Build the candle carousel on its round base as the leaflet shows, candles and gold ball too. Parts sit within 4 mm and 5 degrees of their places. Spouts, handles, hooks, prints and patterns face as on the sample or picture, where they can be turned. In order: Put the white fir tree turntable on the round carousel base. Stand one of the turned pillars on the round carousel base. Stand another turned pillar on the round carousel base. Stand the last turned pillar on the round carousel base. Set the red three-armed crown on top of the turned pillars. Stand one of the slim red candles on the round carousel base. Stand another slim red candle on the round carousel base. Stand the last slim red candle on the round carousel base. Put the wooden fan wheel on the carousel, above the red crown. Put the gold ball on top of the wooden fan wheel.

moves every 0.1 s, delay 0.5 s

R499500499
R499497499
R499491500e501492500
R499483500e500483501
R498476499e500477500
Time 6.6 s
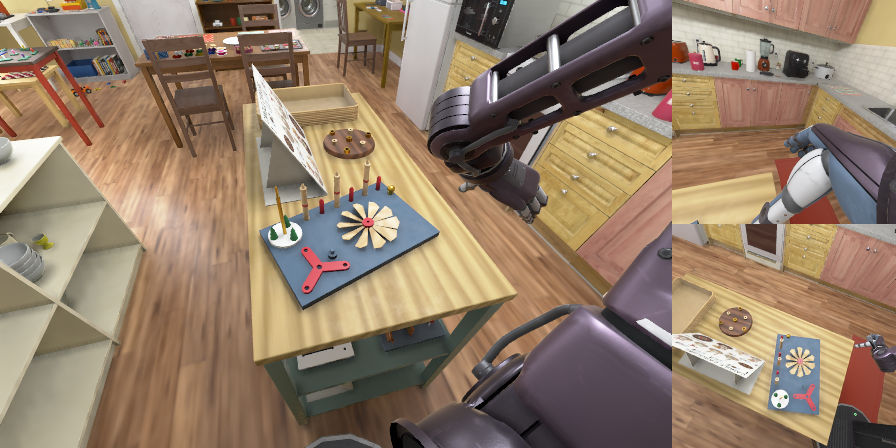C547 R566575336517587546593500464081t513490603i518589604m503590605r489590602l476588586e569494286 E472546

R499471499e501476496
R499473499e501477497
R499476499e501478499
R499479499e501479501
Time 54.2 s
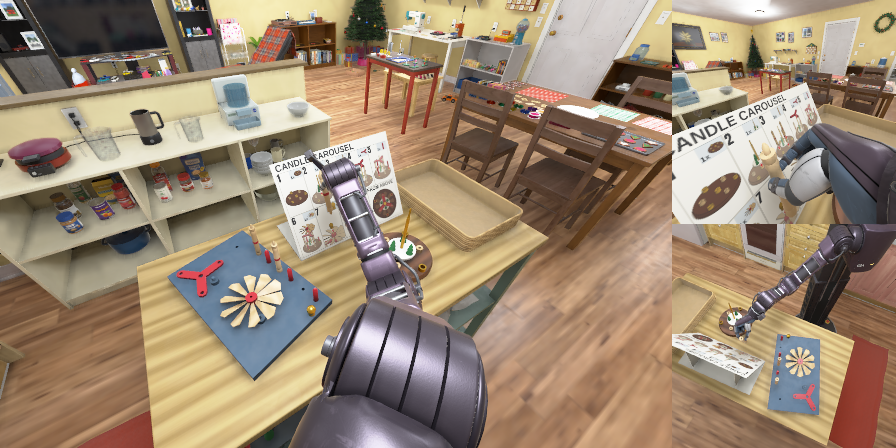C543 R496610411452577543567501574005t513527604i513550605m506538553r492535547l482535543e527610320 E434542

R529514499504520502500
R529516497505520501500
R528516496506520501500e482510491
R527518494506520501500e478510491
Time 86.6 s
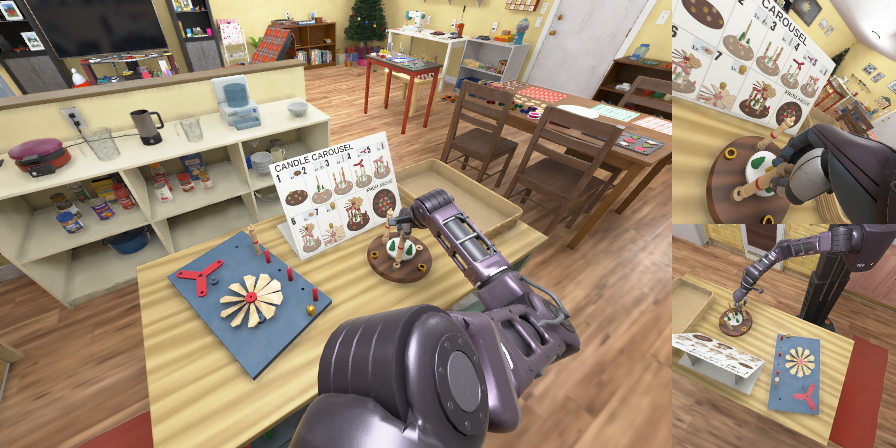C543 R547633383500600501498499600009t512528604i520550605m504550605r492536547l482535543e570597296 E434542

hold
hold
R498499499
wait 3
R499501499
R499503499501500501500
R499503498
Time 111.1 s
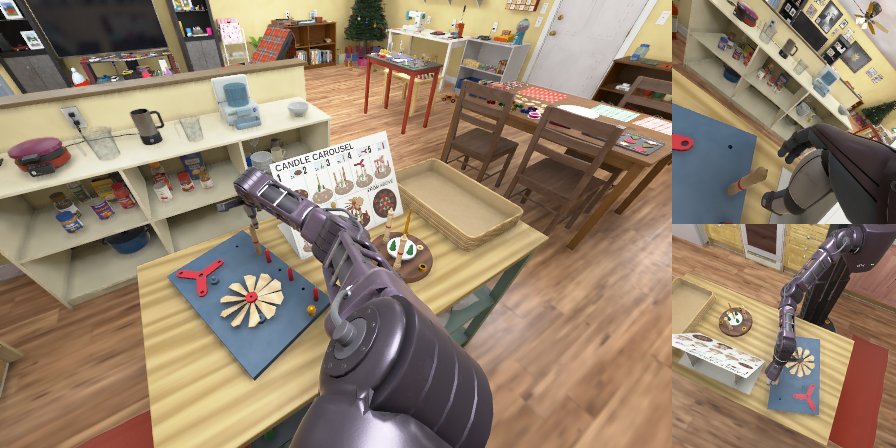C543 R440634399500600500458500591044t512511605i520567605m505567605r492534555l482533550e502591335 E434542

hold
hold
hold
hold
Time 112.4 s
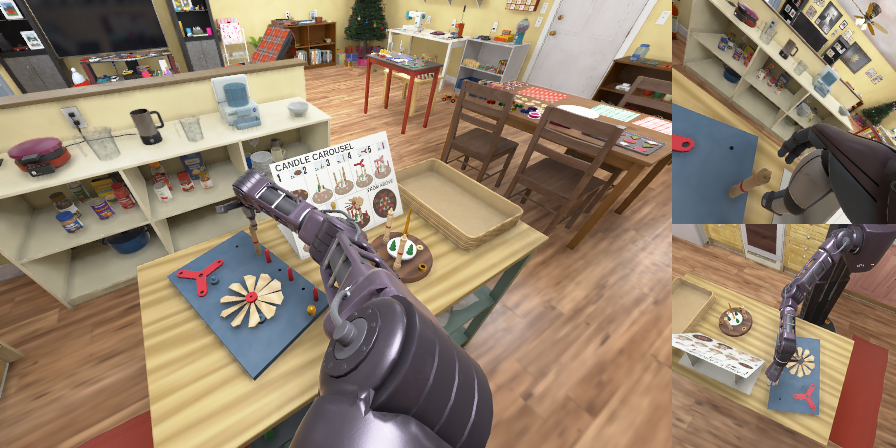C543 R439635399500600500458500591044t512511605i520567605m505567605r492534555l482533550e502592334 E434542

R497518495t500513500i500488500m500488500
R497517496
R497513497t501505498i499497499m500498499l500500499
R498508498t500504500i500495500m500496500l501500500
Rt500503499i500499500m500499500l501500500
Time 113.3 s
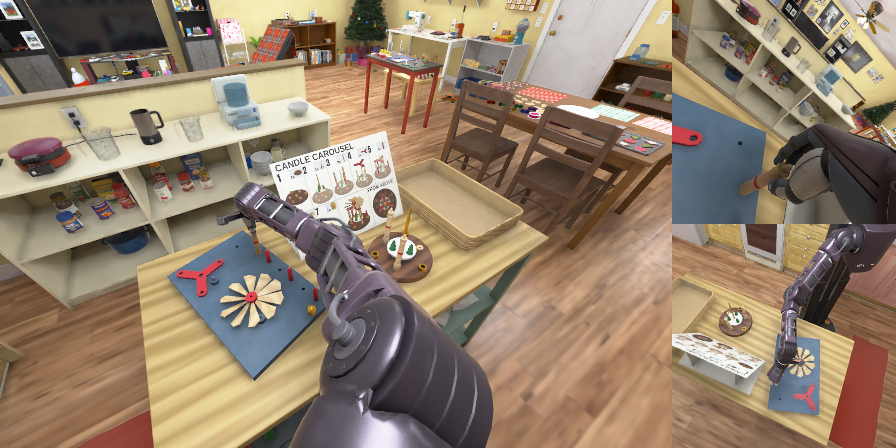C543 R438643398500600500458500591013t513527604i520553605m505553605r492534555l482533550e499595332 E434542

Rr500500498l500500498
Rt501508497r500500498
Rm500496498r500500498l501501498
Rt501509497r500500498
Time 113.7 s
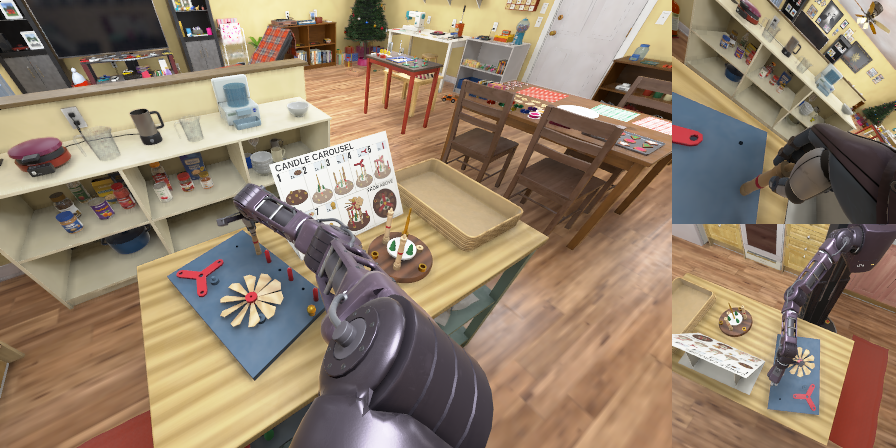C543 R438643398500600500458500591011t513529604i520552605m505552605r492534553l482533548e499595332 E434542

Rr500500498l500500498
Ri499495498r499501498l500500498
R501499498t501514495i499493497m500494497
R501497498t502516494i499492497m500493497l500501499
R500494499t502517494r500501499
R500492499i498492497
R500491499m499492497r500501499
R501490499t502517494i498491497r500501499l500501500
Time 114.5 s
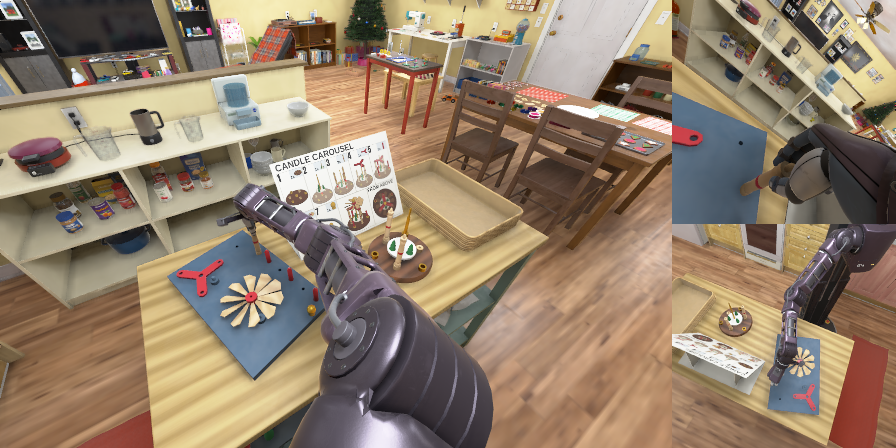C543 R438643398500600500458500591010t513529604i520551605m505551604r492534548l482534544e499595332 E434542

R505489500
R511488501500501500500
R519487500500502500500
R527485498500503500500
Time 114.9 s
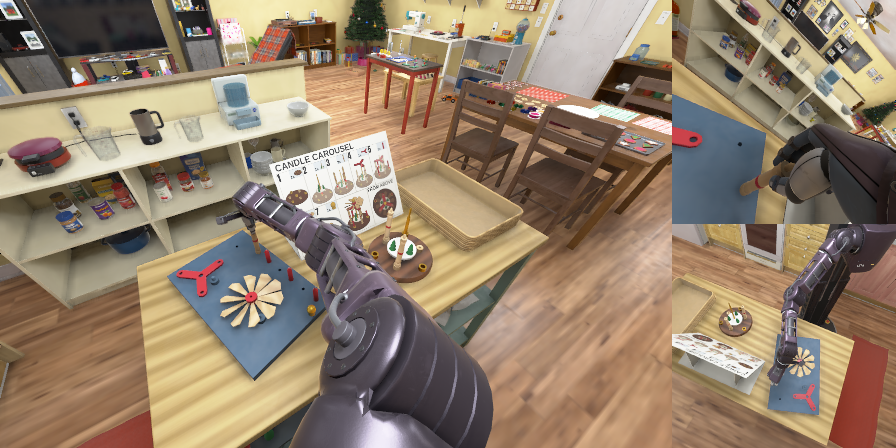C543 R438641398500600500458500591010t513529604i520551605m505551604r492535547l482534543e500594333 E434542

R537484493500505500500
R546483487500507500500
R551483482499507500500
R551484478499507500500e560472501
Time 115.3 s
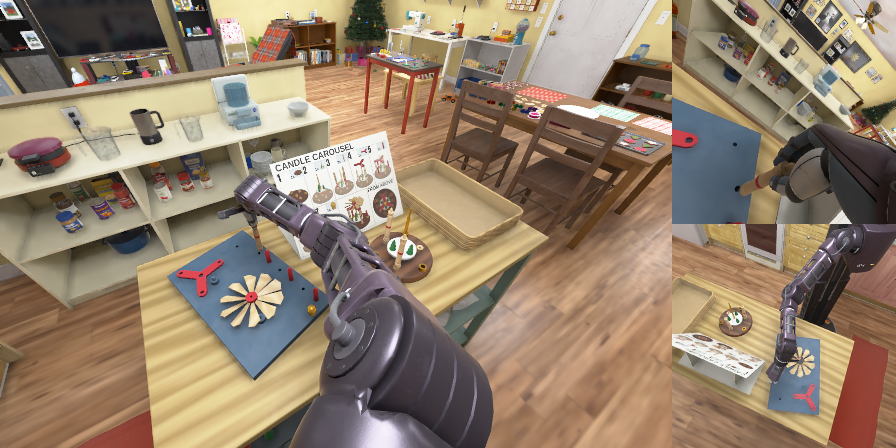C543 R442637398500600501459500591009t513530604i520551605m504551605r492536547l482535543e505593334 E434542

R548487476499508500500e554474496
R547489475500508499500e548485489
R549490475500508499500e546494482
R551491476500509499500e545497478
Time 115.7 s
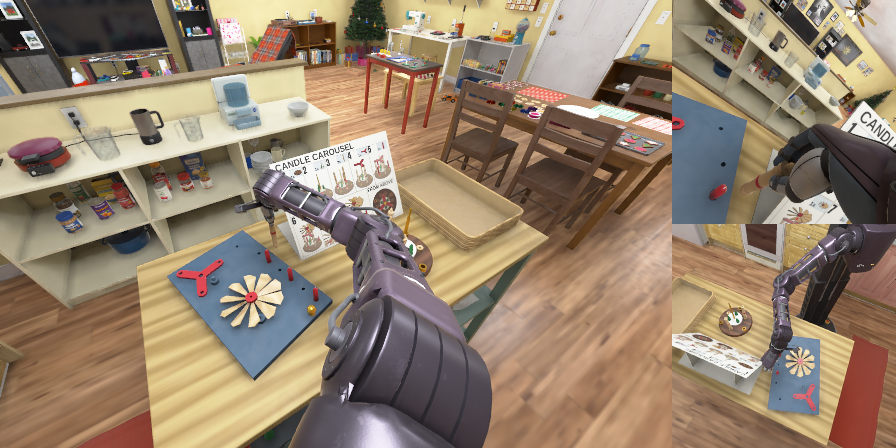C543 R461630394500600500468500595009t513530604i520551605m504551605r492536547l482535543e524589335 E434542

R554492477499510500500e545496474
R555492479499510500500e542498471
R555493481500510499500e538505466
R556494482500510499500e534510462
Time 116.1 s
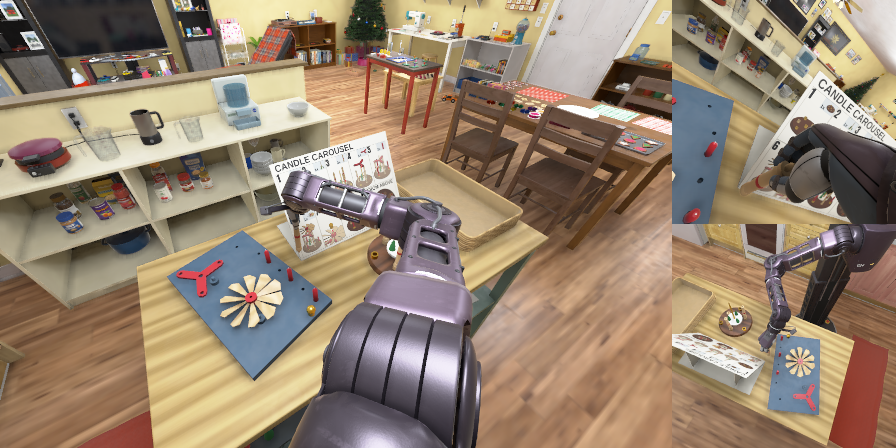C543 R478626385500600501477499597009t513530604i520551605m504551605r492536547l482535543e545583332 E434542

R557495484500510499500e530511460
R557496487500510499500e527508460
R557497490500510499500t501516494e524505462
R557497493500510500500e521502464
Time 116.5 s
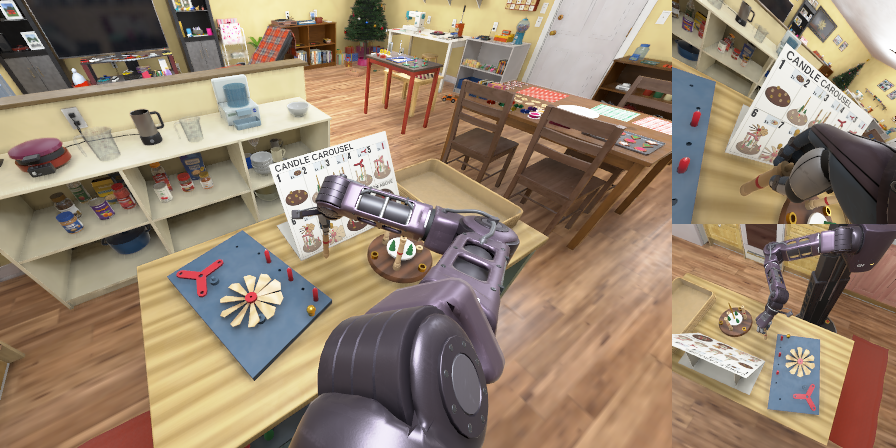C543 R499623377500600500490499599009t513530604i520551605m504551605r492536547l482535543e561583320 E434542

R557498497500510500500
R556499501500510499500e510504473
R556500506500510499500
R554501512500509499500
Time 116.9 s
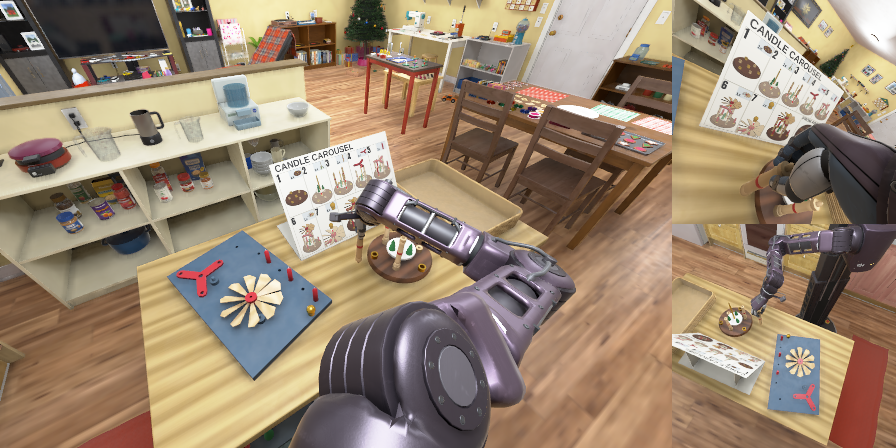C543 R522621372500600501503499600009t513530604i520551605m504551605r492536547l482535543e573586304 E434542

R552503518500509499500
R550505524500509499500e497501507
R544508531500508500500e489508518
R536512539501508500500
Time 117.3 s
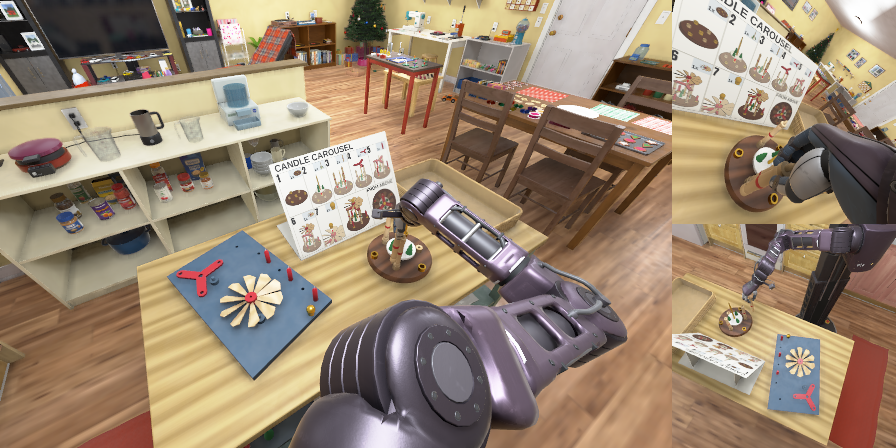C543 R545621373500600501517499599009t513530604i520551605m504551605r492536547l482535543e578588293 E434542

R524516542501507499500
R509517539501506499500e475507536
R496516530501505499500e475510530
R488513520500504499500
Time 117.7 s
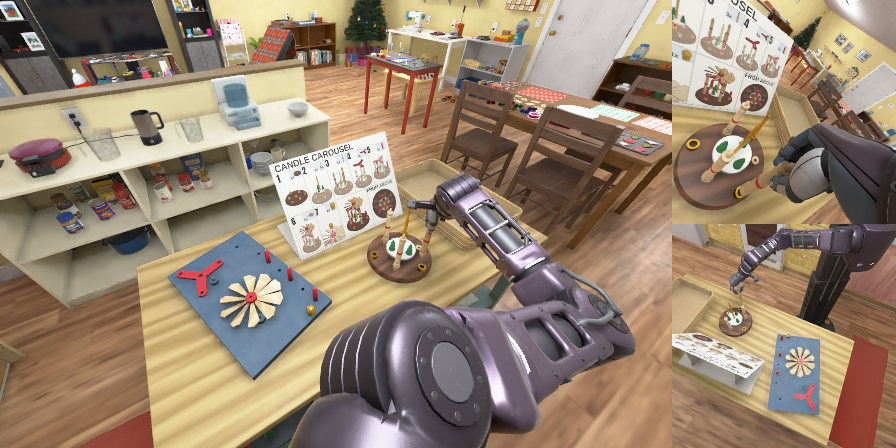C543 R568623384500600500530500595009t513530604i520551605m504551605r492536547l482535543e577588294 E434542

R487509512
R489506507501501499500
R492504503
R495501501
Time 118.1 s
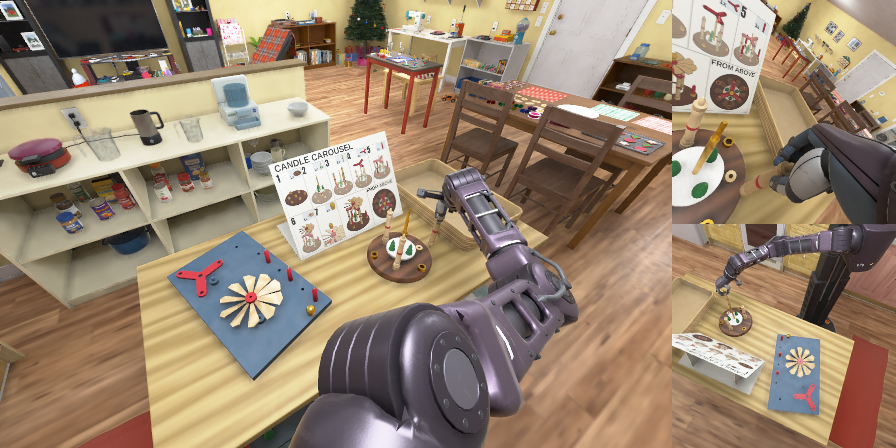C543 R572630396500600500537500593009t513530604i520551605m504551605r492536547l482535543e568591307 E434542

R496500500
hold
hold
hold
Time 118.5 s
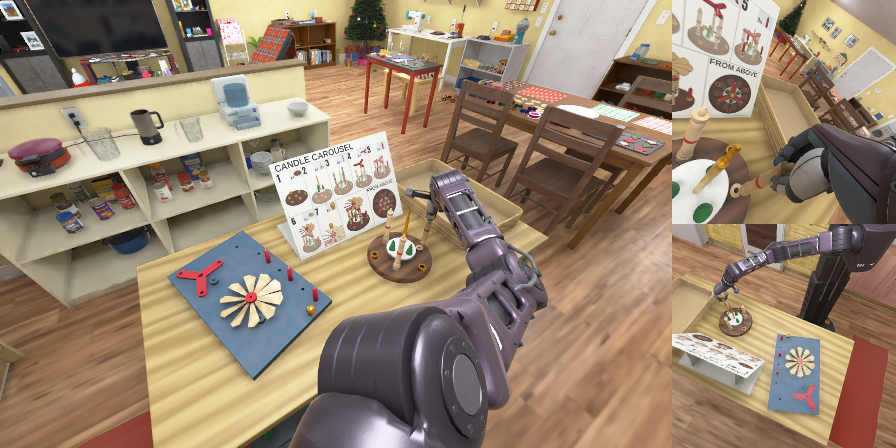C543 R569633400501600500539499592009t513530604i520551605m504551605r492536547l482535543e565591310 E434542

hold
hold
R497499500
hold
hold
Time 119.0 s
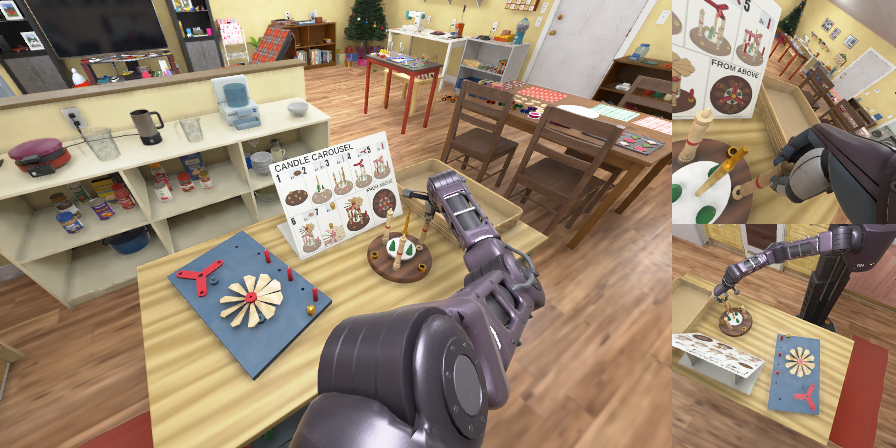C543 R568633400501600501539499592009t513530604i520551605m504551605r492536547l482535543e565592311 E434542

R498500499500501500500
hold
R499499499500500500500
R499500499
R499501499
R498503498501500499500
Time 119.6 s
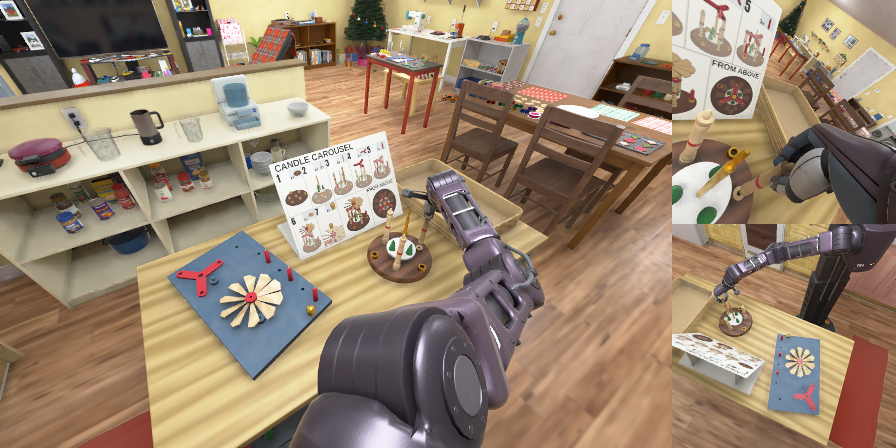C543 R568633401501600500539499592009t513530604i520551605m504551605r492536547l482535543e564592311 E434542

R498504498
R498504498
R499504498501500500500t500516494i498490496m501492496
R499504498
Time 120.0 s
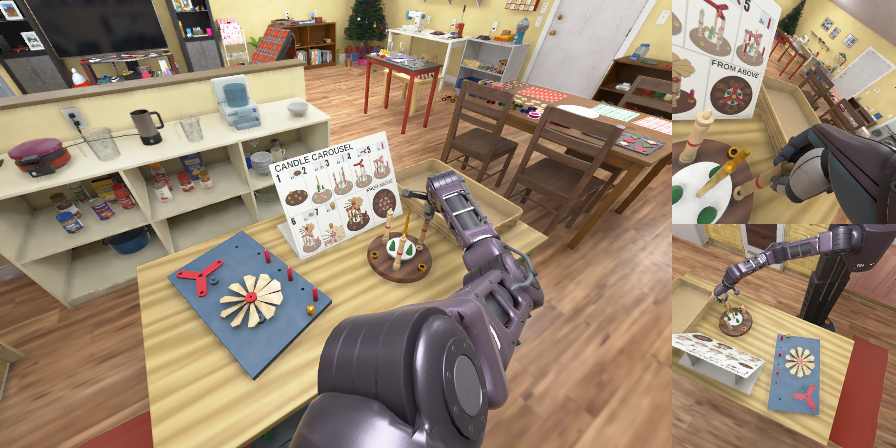C543 R568634401501600500539499592009t513530604i520551605m504551605r492536547l482535543e564592311 E434542

R499504499
R499503499
R499503499
R498503499
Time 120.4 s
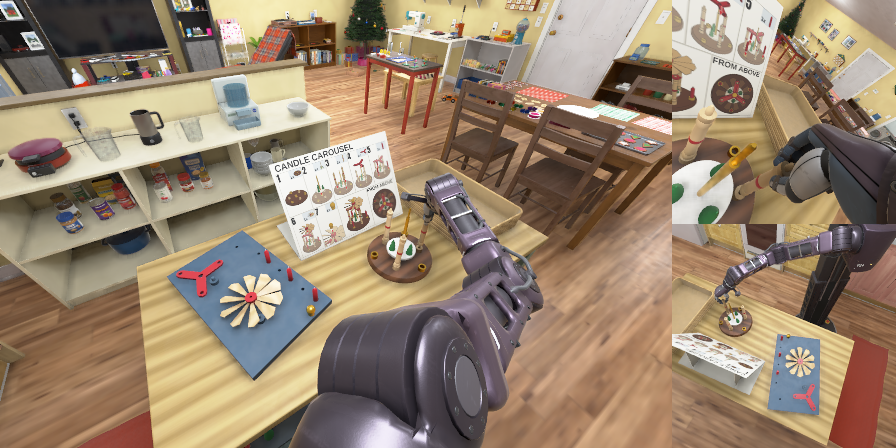C543 R568635400501600502539498592009t512530604i520551605m505551605r492536547l482535543e564593310 E434542

hold
hold
R499500500t503517494i499491497
hold
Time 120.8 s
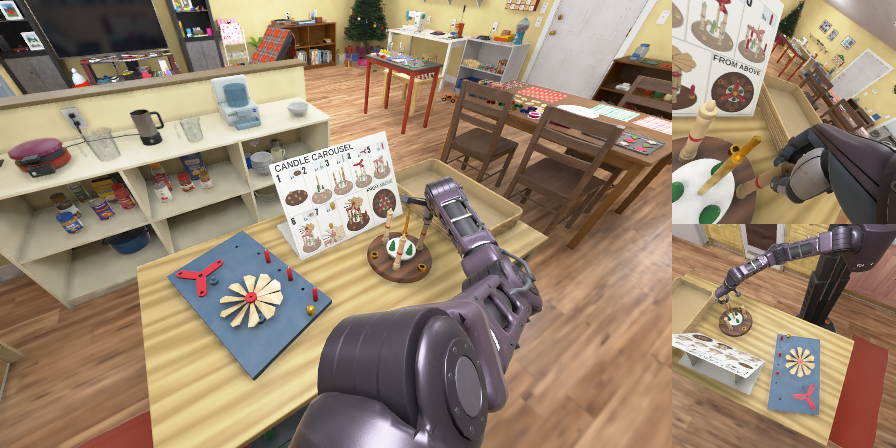C543 R568637400501600502539498592010t511529604i519551605m506552605r492536547l482535543e564594310 E434542

hold
hold
hold
hold
R499500499t505526488i497487495m499487494
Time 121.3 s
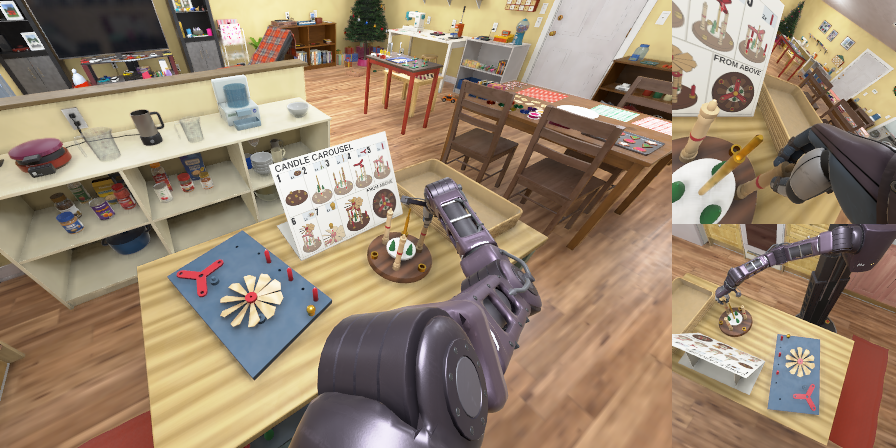C543 R568637400501600502539497592009t511529604i520550604m506552604r492536547l482535543e564594310 E434542

Rt506531483i497484493m498484492
R499504499t506532483i497483493
R499508499
R499511498i497482492
R500514498
R501516498t506529484i499480491
